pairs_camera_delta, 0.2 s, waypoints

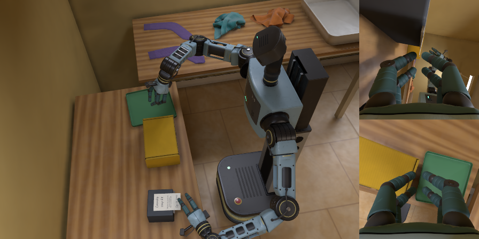R -123 -90 1564, -35 68 64, -46 -72 51, 11, tips 19 -14 131, 19 14 131, -19 14 131, -19 -14 131. L 20 342 1349, -50 -60 62, -23 -60 -77, 8, tips 18 12 131, 19 -12 131, -19 -13 131, -19 13 131. Base. Camera 1346, -5 -62 -78

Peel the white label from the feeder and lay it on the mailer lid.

R: position x=+0 y=+0 z=+0 grip=+1 thumb thumb_x=+0 thumb_y=+0 thumb_z=+0 index index_x=+0 index_y=+1 index_z=+0 middle middle_x=+0 middle_y=+1 middle_z=+0 ring ring_x=+0 ring_y=-1 ring_z=+0 | L: position x=-7 y=+1 z=+0 rotation rx=-0.1 ry=-0.1 rz=-0.2 grip=-8 thumb thumb_x=+0 thumb_y=-5 thumb_z=+0 index index_x=+0 index_y=+5 index_z=+0 middle middle_x=+0 middle_y=+5 middle_z=+0 ring ring_x=+0 ring_y=-5 ring_z=+0 | base forward=+0 left=+0 turn_left=+0.0
